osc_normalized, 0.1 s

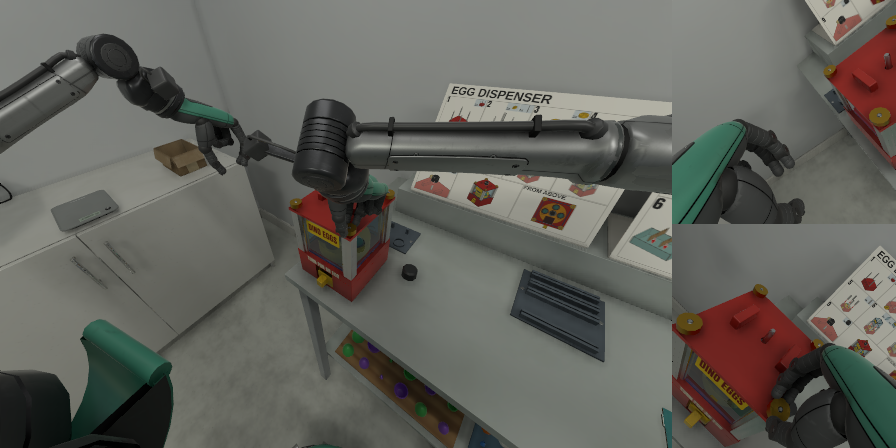R 431 167 1025, 2 6 -100, 100 -1 2, 18, tips 16 30 124, 24 62 124, 7 65 125, -10 42 56, -22 42 51. L 457 440 1087, 0 0 -100, -97 25 -1, 31, tips 15 -24 125, 24 -70 125, 6 -70 125, -10 -41 66, -22 -39 59. Base. Head 25 34. Camera 132 38 1307, 68 35 -65, 42 -91 -5

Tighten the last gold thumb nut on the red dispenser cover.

[-0.005, 0.002, 0.002, -0.007, -0.012, 0.060, 0.60, 0.006, -0.012, 0.001, 0.000, 0.000, 0.000, 0.000, 0.000, 0.000, 0.000, 0.000, 0.000, -0.002, -0.008, -0.001, 0.000, 0.000, 0.000, 0.000, 0.000, 0.000, 0.35, 0.000, 0.000, 0.000, 0.000, 0.000, 0.000, 0.000, 0.000, 0.000, 0.000, 0.000, 0.000, 0.000, 0.000, 0.000, 0.000, 0.000, 0.000, 0.000, 0.000]
